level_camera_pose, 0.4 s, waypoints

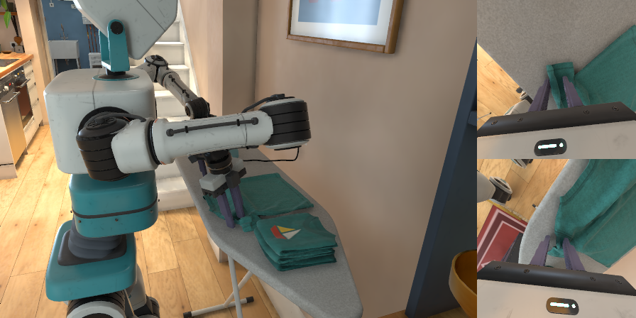R 2 534 863, 24 97 8, 63 -22 75, 34. L -83 533 1131, 18 98 6, 97 -17 -16, 34. Base. Camera 1434, 1 38 93, 100 -2 0
R501634466524597508563478575034 L479633533518598506597483484034 B500500500

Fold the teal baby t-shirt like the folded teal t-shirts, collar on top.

R499623464520598507559482579034 L478623533515599506598486490034
